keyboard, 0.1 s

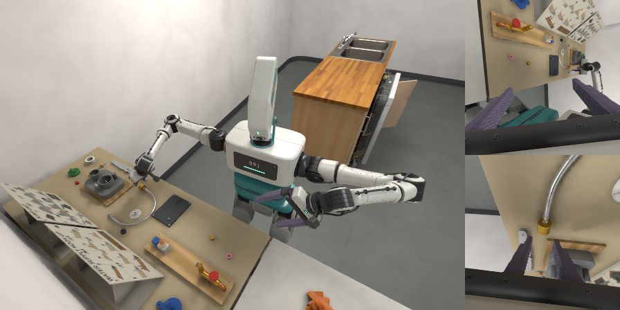R -573 961 916, -46 82 34, -60 0 -80, 44. L 97 718 509, -72 63 30, -58 -78 23, 128. Base. Camera 1033, -3 65 76, 100 5 0

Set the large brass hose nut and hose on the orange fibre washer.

R> f5
